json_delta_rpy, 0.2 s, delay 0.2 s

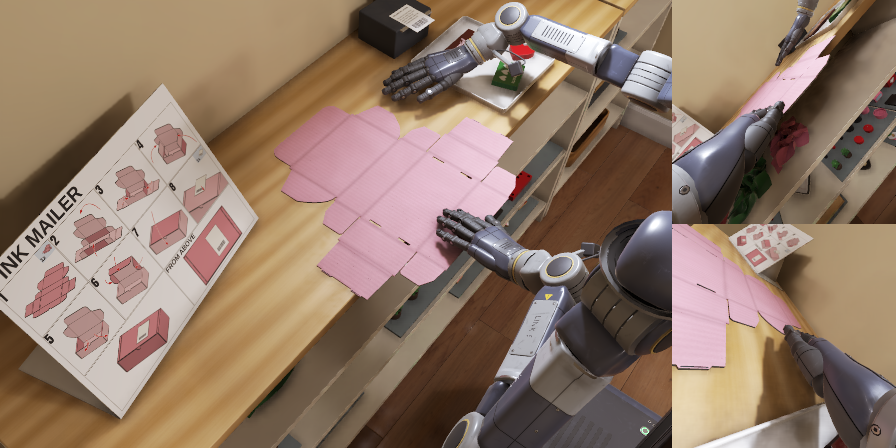R 643 -249 777, 18 27 -95, 53 79 33, 29, tips 55 104 74, 26 141 100, 4 153 102, -18 145 97, -39 122 87. L 342 24 762, 32 -3 -95, -90 32 -31, 29, tips 55 -104 74, 26 -142 100, 4 -153 102, -17 -145 98, -40 -122 87. Base. Camera 82 767 1816, 38 -48 -79, -77 -63 1

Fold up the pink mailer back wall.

{"right": {"index": {"index_x": 0.8, "index_y": 2.1, "index_z": -1.9}}, "left": {"position": {"x": -0.1, "y": -0.5, "z": -5.5}, "grip": 0.31, "index": {"index_x": 0.1, "index_y": -0.9, "index_z": -0.3}}}
